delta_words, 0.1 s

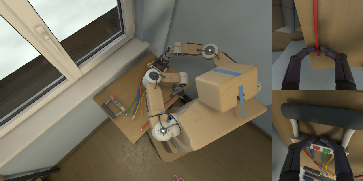R 167 1040 668, -37 93 -6, 74 26 -63, 12, tips 0 -15 146, 0 14 147. L 318 1045 430, 17 97 17, -69 0 73, 15, tips 0 16 146, 0 -16 146. Base. Camera 1061, -2 92 40, 100 2 0

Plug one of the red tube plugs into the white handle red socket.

R right 0 open 1t500500500i500500500 L down 1 tipaway 0 close 8t500496500i500504500 B500500500
